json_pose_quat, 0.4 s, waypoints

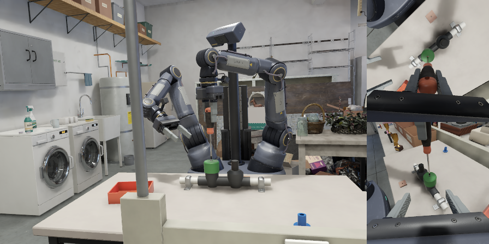R 353 -196 187, 37 76 -53, 90 -44 0, 77. L 422 -67 264, 0 0 -100, 70 71 0, 32. Base. Camera 1521 81 373, -97 -22 -10, -22 97 -5
{"right": {"position": [0.353, -0.196, 0.187], "rotation": [0.256, -0.743, -0.462, -0.410], "gripper": 0.077}, "left": {"position": [0.422, -0.067, 0.264], "rotation": [0.000, -0.381, -0.925, 0.000], "gripper": 0.032}, "base": [0.000, 0.000, 0.000]}

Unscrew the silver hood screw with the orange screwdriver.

{"right": {"position": [0.353, -0.195, 0.188]}, "left": {"position": [0.421, -0.070, 0.263], "rotation": [0.003, 0.078, -0.997, 0.003], "gripper": 0.024}, "base": [0.000, 0.000, -0.001]}
